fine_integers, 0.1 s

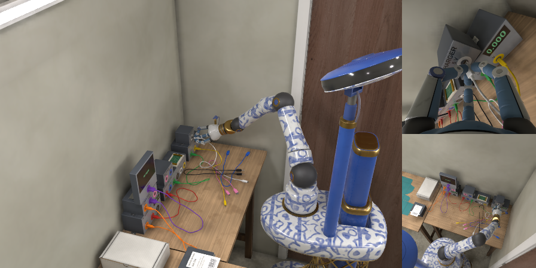R 615 -375 961, 90 -6 -44, -43 6 -90, 9, tips 0 -10 143, 12 6 145, -13 6 145. Base. Camera 140 1453 2189, 20 -82 -54, -98 -21 -4
61475,-37529,96134,-14631,16087,-9803,923,0,-973,14323,1238,587,14490,-1321,579,14487,0,0,0

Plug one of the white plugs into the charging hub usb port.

61800,-37504,96111,-14628,16091,-9797,523,0,-92,13839,-1559,-311,12590,1481,-321,12587,13,-2,3
